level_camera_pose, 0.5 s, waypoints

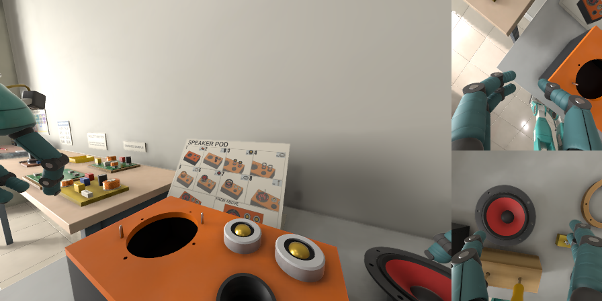R 347 156 151, 8 97 25, 96 -1 -26, 126, tips 0 -75 145, 12 74 147, -12 74 146. L -297 89 217, -4 95 30, 99 0 13, 35, tips 0 27 146, 12 -25 147, -12 -25 147. Base. Camera 294, 0 15 99, 100 0 0
R587539288508597525596499474126t500500500i500500500m500500500 L426522304496595530599500513035t500500500i500500500m500500500 B500500500

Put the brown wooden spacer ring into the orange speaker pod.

R616545284515596525588499452126 L426522304496595530599500513034i500499500
